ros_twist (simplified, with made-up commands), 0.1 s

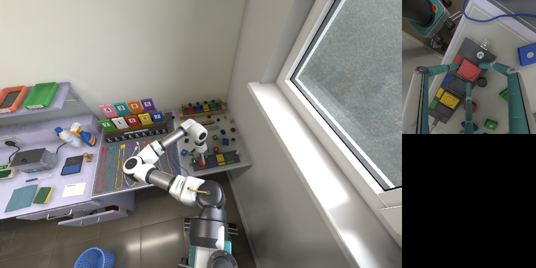R 119 -504 30, -9 12 -99, 32 -94 -14, 59, tips 0 -36 200, 31 18 199, -31 18 200. Base. Head -84 56. Camera 83 -79 996, 6 -55 -83, -99 -11 0

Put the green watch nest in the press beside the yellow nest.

twist: {linear: {x: 0.013, y: -0.035, z: 0.039}, angular: {x: -0.04, y: 0.00, z: -0.04}}
gripper: {position: 0.063}
thumb: {thumb_x: 0.000, thumb_y: 0.000, thumb_z: 0.000}
index: {index_x: 0.000, index_y: 0.000, index_z: 0.000}
middle: {middle_x: 0.000, middle_y: 0.000, middle_z: 0.000}
cmd_vel: {linear: {x: 0.000, y: 0.000}, angular: {z: 0.00}}
head: {pan: 0.00, tilt: 0.00}
